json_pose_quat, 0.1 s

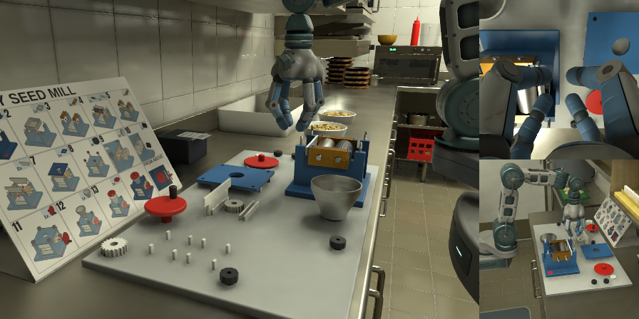R 500 -111 1026, 0 0 -100, 69 -72 0, 31, tips 0 -25 157, 25 0 157, 0 25 157, -25 0 157. Base. Camera 308 717 1199, 35 -89 -30, -93 -37 1
{"arm": {"position": [0.500, -0.111, 1.026], "rotation": [0.000, 0.928, 0.372, -0.001], "gripper": 0.031, "thumb": [0.000, -0.025, 0.157], "index": [0.025, 0.000, 0.157], "middle": [0.000, 0.025, 0.157], "ring": [-0.025, 0.000, 0.157]}, "base": [0.000, 0.000, 0.000]}

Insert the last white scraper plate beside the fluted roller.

{"arm": {"position": [0.531, -0.067, 1.017]}}
